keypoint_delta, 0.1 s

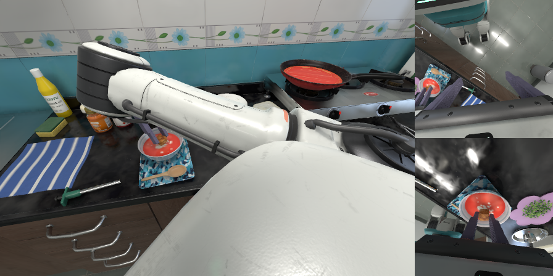R -160 377 413, 41 87 -28, 57 0 82, 31. L -299 135 17, 0 100 0, -57 0 -82, 128. Camera 456, 0 68 73, 100 0 0

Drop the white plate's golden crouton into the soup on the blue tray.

R500500500485500478516500522 L500500500
